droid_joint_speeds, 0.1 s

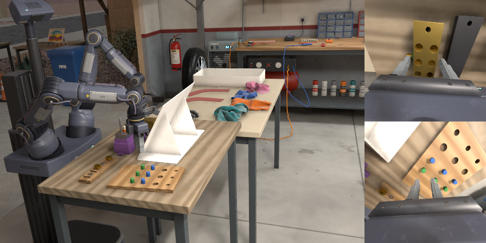R joints 9 48 29 61 -41 82 -32, 600 -206 112, 0 0 -100, 79 -61 0, 27. L joints -12 12 -31 121 -19 44 -6, 347 319 48, 0 0 -100, -3 -100 0, 74. Torso joints 509. Base. Camera 1300 -1497 723, -34 88 -33, 94 34 -6

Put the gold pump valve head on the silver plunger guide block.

[0.00, 0.00, 0.00, 0.00, 0.00, 0.00, 0.00, 0.76, 0.02, 0.00, 0.00, -0.01, 0.01, 0.02, -0.03, 0.69, 0.000, 0.000, 0.000, 0.00]
